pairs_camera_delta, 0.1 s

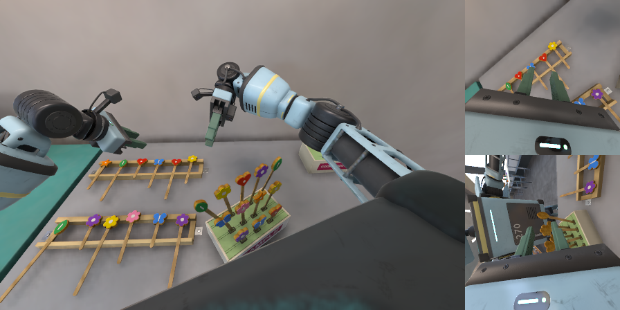R -61 -43 451, -25 91 -32, -15 29 94, 34. L -286 -45 509, 22 14 96, 66 71 -25, 33. Base. Head -21 43. Camera 574, 0 -73 -69

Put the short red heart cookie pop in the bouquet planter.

R: position x=+17 y=-14 z=+33 rotation rx=+4.4 ry=+6.6 rz=+3.6 | L: position x=-26 y=+27 z=+30 rotation rx=-4.2 ry=-5.0 rz=-11.4 | base forward=+0 left=+0 turn_left=+0.0
